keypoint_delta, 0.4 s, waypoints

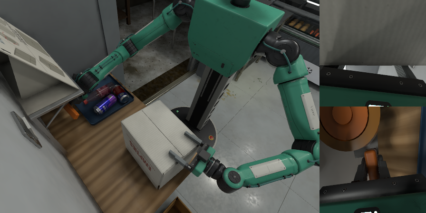R -436 744 535, -69 67 -28, 45 69 57, 22. L 129 593 278, -78 2 63, -63 0 -78, 94. Base. Camera 1667, 7 79 60, 100 -9 0

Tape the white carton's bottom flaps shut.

R509492510508506501488478475 L500507500500505500500507500 B500500500
